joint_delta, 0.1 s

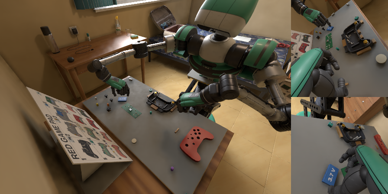R joints 99 38 -74 46 110 -114 -117, 585 -302 58, 1 1 -100, -66 75 0, 41, tips 15 8 125, 15 85 125, 6 44 75, -9 40 66, -22 39 59. L joints 76 40 -43 107 89 -86 -23, 504 73 117, 0 -1 -100, -18 98 -1, 11, tips 18 -29 107, 18 -65 108, 7 -44 74, -10 -40 66, -21 -39 59. Torso joints 132. Base. Camera 913 213 564, -54 -52 -67, -68 73 -2

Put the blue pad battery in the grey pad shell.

R491491497488491504488499t500500500i500500500m501500500r500500501l500500500 L500500500500499500501501t500500500i500500500m500500500r500500500l500500500 B500500500
